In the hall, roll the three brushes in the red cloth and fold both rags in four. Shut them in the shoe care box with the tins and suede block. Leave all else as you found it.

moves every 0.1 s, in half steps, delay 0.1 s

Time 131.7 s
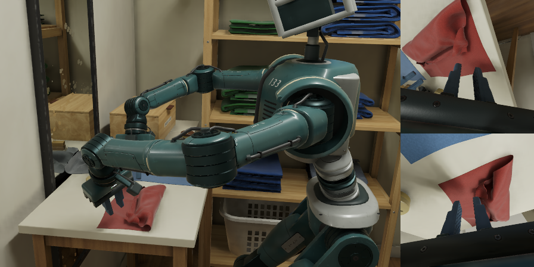C517 R452624534499589455599494486022e503562611 L448624485501589546432534436022e505561414

R493498504513468514503 L489500498487488497500
R493498504513470514500 L489500498487488499500
R493500504513470514500 L492500500487488499503
R492500502514468516500 L492498500487488499500
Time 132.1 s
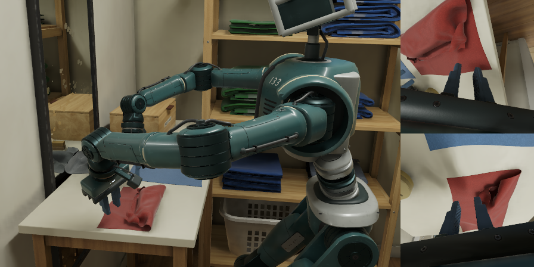C517 R450624535499593463600504509025e501560607 L446624485499593538438529427025e503558416

R495500503513468514500 L490498500487488497500
R493498504513468514500 L490500500487488497500
R493498504513468514500 L490500500487488499500
R491498504513470514500 L492500500487490499500
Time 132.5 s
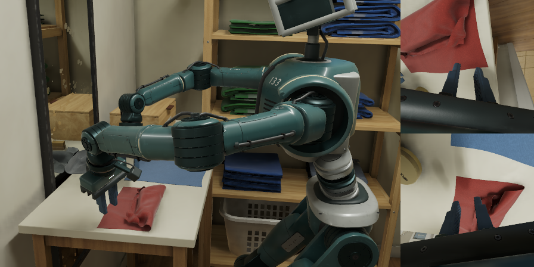C517 R449624535497596472594512533025e500558604 L444624485498596529446523419025e500556420

R492500502513470514500 L490498500489488498500
R492500502513468514500 L490500500489488498500
R494502501513468512500 L492502500489488498500
R495504503512466508500 L494504499490486500500
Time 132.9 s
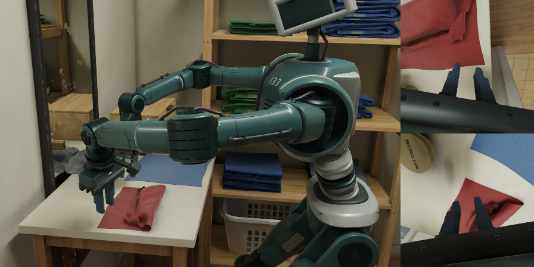C517 R447624536493598480582517555025e499557601 L442624484497598521453517413025e497554423

R494506501511466504500e496494480 L492506502492484500500e497496507
R494506501511466504500 L494506501494484499500e492498512
R494504501511466504500 L494508499492486500500
R497508503511464504500 L494506499492486502500
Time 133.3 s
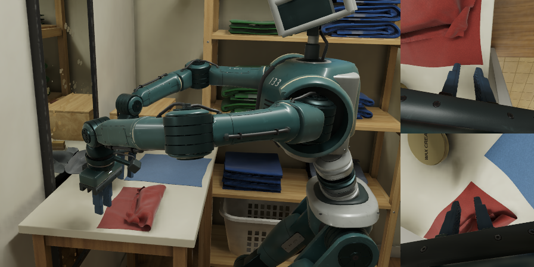C517 R446625536494599487565514575025e498556597 L441625485495599515463512408025e496554425

R495506503511464504500 L492506502492484502500
R496508501511466502500 L492508502494484501500
R494508501511466502500 L494508501494484499500
R496508501511466504500 L494508501492484500500
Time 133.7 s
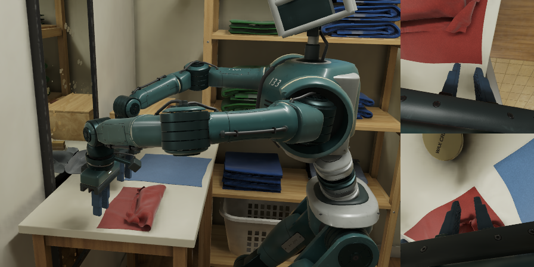C517 R445627536495600493543508590025e498557594 L439626485493599509474507404025e494553428

R494506501511466504500 L494506501492486502500
R494506501511466504500e499494484 L494506501492486502500
R494506501509466504500 L494506499494486499500
R496504501507474503500 L494506501494488499500
